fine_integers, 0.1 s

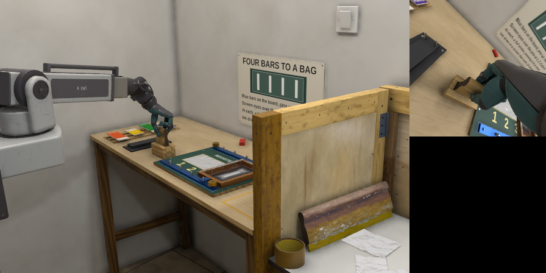R 630 220 96, -9 -6 -99, 99 -9 -9, 10, tips 15 33 122, 24 57 122, 6 59 123, -8 30 72, -16 31 63. Base. Camera -258 -1422 645, 53 79 -29, 82 -57 -4
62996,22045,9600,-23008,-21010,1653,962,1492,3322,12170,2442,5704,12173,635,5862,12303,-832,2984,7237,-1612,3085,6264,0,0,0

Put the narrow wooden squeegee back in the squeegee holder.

62962,22056,9634,-23003,-20999,1675,0,1884,6096,10870,2128,4363,11686,512,4286,11516,-838,2911,6937,-1534,2989,5992,-8,-5,1
